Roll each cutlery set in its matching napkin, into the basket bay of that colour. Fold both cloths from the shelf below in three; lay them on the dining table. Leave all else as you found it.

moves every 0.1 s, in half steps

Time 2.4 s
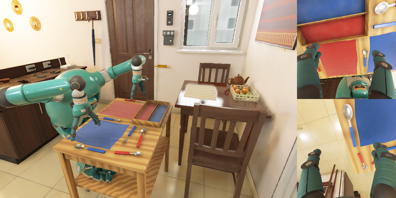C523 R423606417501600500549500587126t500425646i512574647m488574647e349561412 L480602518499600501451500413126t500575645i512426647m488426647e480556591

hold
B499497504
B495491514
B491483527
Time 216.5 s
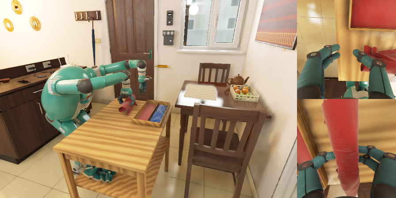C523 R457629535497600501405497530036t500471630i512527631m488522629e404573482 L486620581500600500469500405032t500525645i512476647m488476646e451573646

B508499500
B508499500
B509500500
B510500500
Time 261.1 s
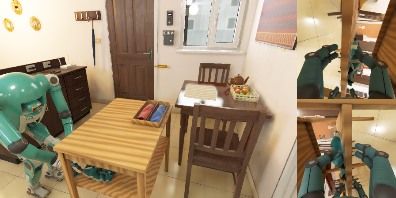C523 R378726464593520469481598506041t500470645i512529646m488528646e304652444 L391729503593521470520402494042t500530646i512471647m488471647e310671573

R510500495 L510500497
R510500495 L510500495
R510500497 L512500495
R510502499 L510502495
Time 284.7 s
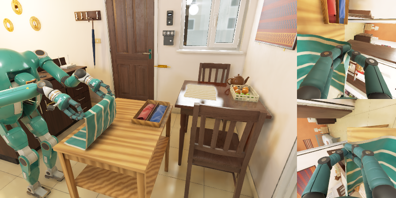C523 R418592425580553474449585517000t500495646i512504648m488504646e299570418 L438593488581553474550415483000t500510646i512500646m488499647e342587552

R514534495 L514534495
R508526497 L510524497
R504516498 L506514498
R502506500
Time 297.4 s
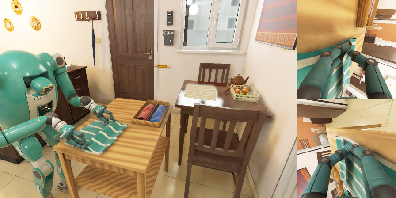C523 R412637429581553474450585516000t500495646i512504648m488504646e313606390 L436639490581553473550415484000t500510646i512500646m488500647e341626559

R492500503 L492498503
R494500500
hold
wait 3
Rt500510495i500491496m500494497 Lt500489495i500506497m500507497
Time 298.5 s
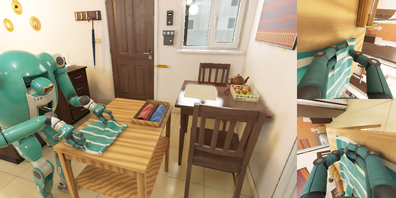C523 R411637429581553474450585516010t500485645i512513646m488513646e312606390 L435639490581553473550415484011t500516645i512487646m488487646e341626559

Rt500492500i500508500m500508500 Lt500506500i500491500m500491500
Rt500497500m500503500 Lt500502500m500497500
Rm500502501 L500502500i500499501
hold
Ri500502501
R500500500m500502501 L500500500m500499501
R498496500 L498496500i500498501m500498501
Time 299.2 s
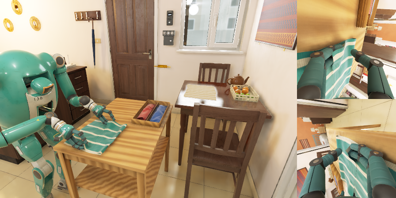C523 R411637429581553474450585516020t500480645i512518647m488518646e312606390 L435639490580553473551415484020t500519645i512483646m488483646e341626559

R492496503 L492494503
R482496505 L482496505m500499500
R475496508i500499500m500499500 L475498508502500500500i500500499
R471498510500500502500i500499500m500499500 L471498510
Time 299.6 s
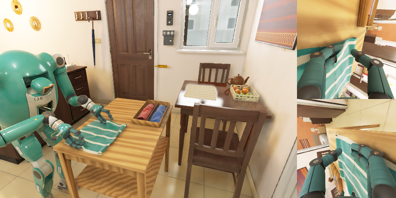C523 R407636430581553474449585516021t500480645i512518647m488518647e310606389 L431638491580553474551415483021t500519645i512482647m488481647e338627560

R471498512 L469498510502498502500i500501500m500501500
R469500512500500504500 L467500511502498504500e470502504
R469500512502500506500 L467500511500500506500e472502504
R469498512503500508500 L469500510503500508500
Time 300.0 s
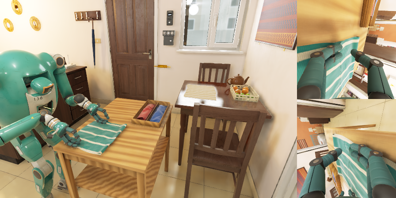C523 R400636433579556475446583517020t500480645i512518647m488518647e307607389 L424638494579556475554417483020t500519645i512482647m488482647e332627562

R471496512505500514500 L471498510505500512500
R477494512508500519500 L474492506506500520500
R483494511508500525500 L478494504508500525500
R487492513508500527500e525500508 L484494503510500527500e545494490
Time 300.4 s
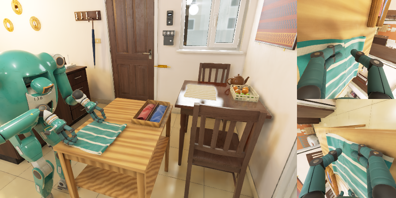C523 R394635436569569478434572521020t500480645i512518647m488518647e309607389 L418637495569569478566428479020t500519645i512482647m488482647e333627560

R491492511508500525500 L488494503510500525500e556492492
R493494509508500525500 L490494503508500525500
R493494509508500525500 L490494503508500527500
R495496508508500525500 L492494501510500527500
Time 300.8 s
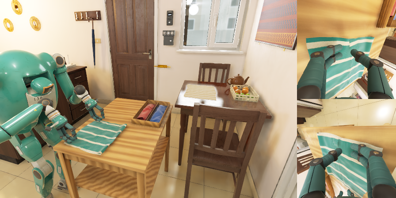C523 R392634438554583483421556525020t500480645i512518647m488518647e315606391 L415636496554583483579444475020t500519645i512482647m488482647e343626557

R497498508510502527500 L494498500510500527500
R498500506510502527500 L496500500508500525500e547486482
R500500506508500525500 L496502500508500525500e556482494
R500502506508500525500 L498504500510500527500
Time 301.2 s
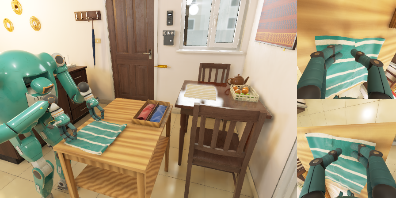C523 R391634440536593489412538529020t500480645i512518647m488518647e322605393 L414636496536593489588462471020t500519645i512482647m488482647e354623552

R499504508508500525500 L498504498510500527500e549480488
R498506506508500525500e532480501 L498504494508502525500e582460528
R500508506510500525500e535470491 L500508500508500525500e598446548
R504510506510500525500e533468491 L500512504508498527500e579450532
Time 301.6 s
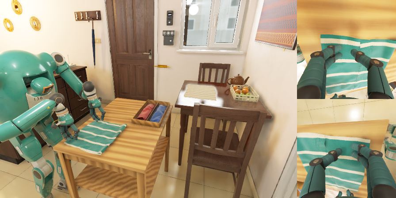C523 R391636441517598495406518530020t500480645i512518647m488518647e329601394 L413638496517598495594482469020t500519645i512482647m488482647e370615556

R502512504508500525500e532470495 L500512502508500525500e553462512
R502510502506500522500e530470494 L500508500508500521500e540470503
R500508502505500518500e524474494 L500508498505500518500e530478500
R502506502505500512500e516482495 L500506498503500512500e518484501
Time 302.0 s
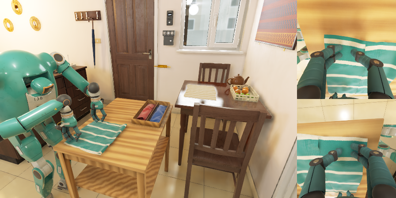C523 R391638442501600499405501531020t500480645i512518647m488518647e335594393 L412640496502600500595498469020t500519645i512482647m488482647e379608557

R502502502502500506500 L502502500500500506500
hold
hold
hold
R500502500 L500502500
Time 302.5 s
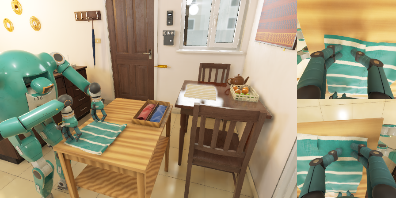C523 R391638442500600500405500531020t500480645i512518647m488518647e336593393 L413640496500600500595500469020t500519645i512482647m488482647e381607558

hold
R500502500 L500502500
R500504500 L500502500
L500504500
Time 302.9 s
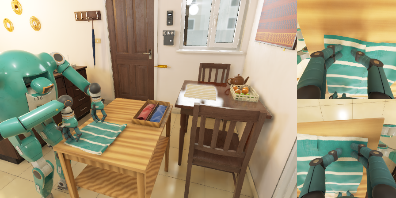C523 R391639442500600500405500531020t500480645i512518647m488518647e336593393 L413640496500600500595500469020t500519645i512482647m488482647e380607558

R500502500
R500502500 L500502500
R500504500 L500502500
L498504500
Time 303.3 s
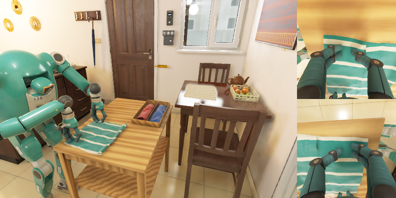C523 R391639442500600500405500531020t500480645i512518647m488518647e336594393 L413641496500600500595500469020t500519645i512482647m488482647e380607558

R500502500
R500502500 L500502500
R500504500
R496504502 L496502500
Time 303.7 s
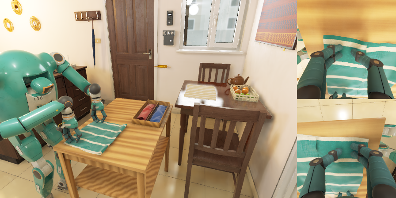C523 R391640442500600500405500531020t500480645i512518647m488518647e336594393 L412641496500600500595500469020t500519645i512482647m488482647e380607558

R490502503 L488504503
R486502503 L484504505
R486502505 L483502507
R486502505 L483502507
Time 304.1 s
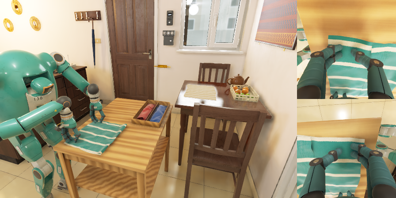C523 R388640443500600500405500531020t500480645i512518647m488518647e334595393 L409642497500600500595500469020t500519645i512482647m488482647e378608559

R484502505 L482504505
R484502505 L482504505
R486502503 L484502505
R486502503 L485502507i500499500m500499500
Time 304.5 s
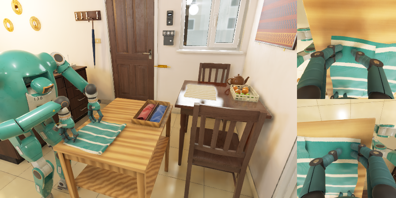C523 R385641444500600500405500531020t500480645i512518647m488518647e333596392 L405642498500600500595500469019t500519645i512483647m488483647e377610561

R486504505 L483502507
R484504505 L482502505i500498500
R484504505i500501500m500501500 L482502505
R484502503t500501500m500502500 L482502505m500498500
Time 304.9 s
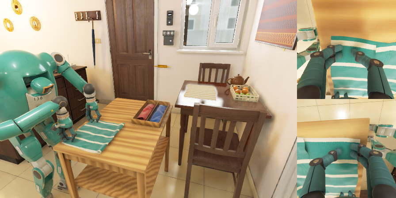C523 R382641445500600500405500531019t500480645i512517646m488517646e331597392 L401643499500600500595500469019t500519645i512483646m488483646e375611563

R484502505i500502500 L483502507i500498500
R484502505m500502500 L483502507
R484502505 L482502505i500497501m500498501
R484502505 L482502505m500497501
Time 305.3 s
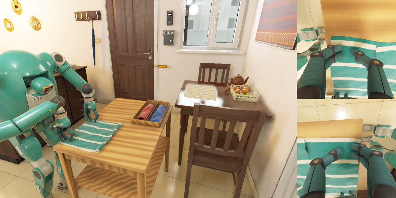C523 R378641446500600500405500531020t500481645i512518646m488518646e330597391 L397643501500600500595500469020t500519645i512483646m488483646e373611565

R486502505i500501501 L482502505
R486502505 L484502505m500497501
R484502505t500500501 L484502505
R488502503 L486502505
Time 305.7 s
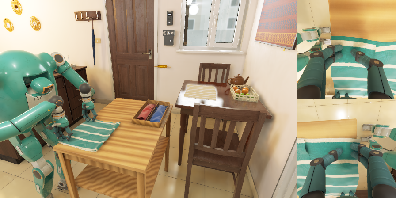C523 R375641447500600500405500531020t500481646i512518647m488518646e328598391 L394643502500600500595500469020t500519645i512482646m488482646e373611567

Ri500502501
R498504500m500499500 Li500497501m500498501
Ri500502500 L500502500m500498502
Li500497502
R496504502 L498502500m500497502
R490502503 L494502502
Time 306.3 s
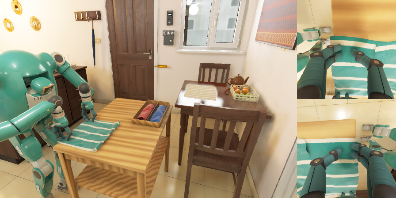C523 R375641448500600500405500531020t500481646i512519647m488518646e328598391 L393642502500600500595500469020t500519645i512482647m488483647e373611568

R488502503 L490502503
R488502503t500500499i500499500 L488502503m500497501
R486502505 L488502505
R486502505 L488502505m500497500
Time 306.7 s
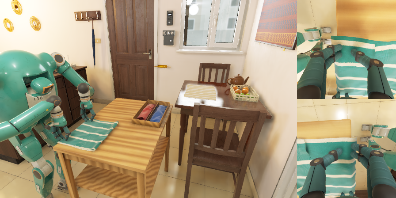C523 R372641448500600500405500531020t500481645i512519647m488518646e327599391 L391642503500600500595500469021t500519645i512481647m488482647e373611569

R488502503 L488502503i500499500
R488502503 L488502503m500498500
R490502503 L492502503m500499500
Li500501499m500502499
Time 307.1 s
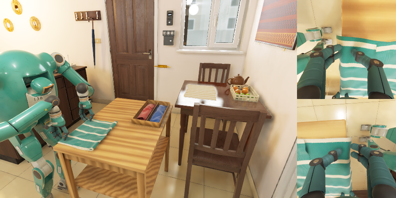C523 R370641449500600500405500531020t500481645i512518647m488518646e326600390 L388642504500600500595500469022t500519645i512480647m488480647e372611571

hold
Rt500500501
Li500501500
Lm500501500e515488507
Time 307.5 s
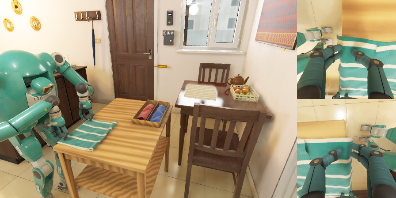C523 R369641449500600500405500531020t500481645i512518647m488518646e326600390 L388642504500600500595500469021t500519645i512482647m488481646e372611571

hold
R500502500
hold
hold
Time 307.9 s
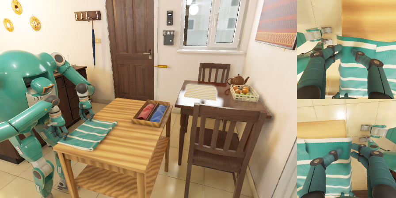C523 R369641449500600500405500531020t500481646i512518647m488518646e326600390 L388642504500600500595500469020t500519645i512482647m488482646e374610572

R500496500t500496500i500504500m500504500 L500494500t500504500i500495500m500496500
R502486500t500492500i500507500m500507500e511482491 L502484500t500507500i500493500m500493500e516486501
R510472497e525464484 L508472497e532472501
R519464492t500496500e533454481 L518466495500500502500e542464499
